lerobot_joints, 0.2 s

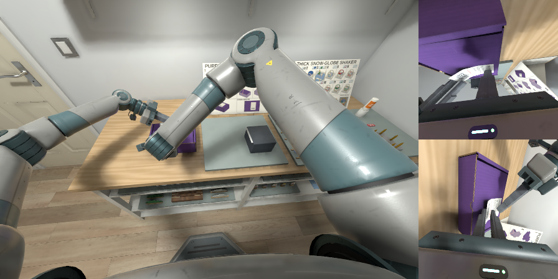R joints 103 -8 -121 111 47 -85 42, 598 108 900, 77 -1 -64, 64 -1 77, 13. L joints 73 41 -82 80 127 -57 110, 685 109 892, 0 -80 -59, 100 0 0, 0. Torso joints 665. Base. Head -6 49. Camera 132 -6 1387, 65 -7 -75, -10 -100 0
{"right_j1.pos": 103.2, "right_j2.pos": -7.5, "right_j3.pos": -121.0, "right_j4.pos": 111.4, "right_j5.pos": 47.1, "right_j6.pos": -84.5, "right_j7.pos": 42.1, "right_grip.pos": 10, "left_j1.pos": 73.4, "left_j2.pos": 41.3, "left_j3.pos": -82.1, "left_j4.pos": 80.1, "left_j5.pos": 127.3, "left_j6.pos": -56.5, "left_j7.pos": 110.4, "left_grip.pos": 0, "t1.pos": 664.8, "forward.pos": 0.0, "left.pos": 0.0, "turn_left.pos": 0.0, "pan.pos": -5.6, "tilt.pos": 48.8}

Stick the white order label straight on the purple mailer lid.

{"right_j1.pos": 103.4, "right_j2.pos": -7.5, "right_j3.pos": -120.8, "right_j4.pos": 111.4, "right_j5.pos": 47.4, "right_j6.pos": -84.4, "right_j7.pos": 41.8, "right_grip.pos": 13, "left_j1.pos": 73.2, "left_j2.pos": 41.2, "left_j3.pos": -82.5, "left_j4.pos": 79.9, "left_j5.pos": 126.8, "left_j6.pos": -56.6, "left_j7.pos": 110.4, "left_grip.pos": 0, "t1.pos": 664.3, "forward.pos": 0.0, "left.pos": 0.0, "turn_left.pos": 0.0, "pan.pos": -5.4, "tilt.pos": 48.7}
